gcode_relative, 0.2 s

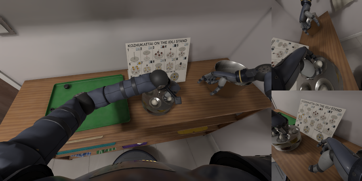R 463 -419 152, -19 46 -87, 92 39 0, 52, tips 15 1 124, 15 92 126, 6 44 74, -9 40 66, -21 39 60. L 422 -206 131, 0 1 -100, -44 90 1, 14, tips 14 -26 124, 15 -66 125, 7 -45 64, -10 -42 58, -22 -41 52. Base. Head -3 55. Camera 123 -5 641, 57 -3 -82, -6 -100 0

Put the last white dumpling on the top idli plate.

T1 G91 G1 X0.0 Y0.0 Z0.0 A0.0 B0.0 C0.0 S52.0
T2 G91 G1 X-0.2 Y-0.8 Z-7.4 A0.0 B0.0 C0.0 S0.2
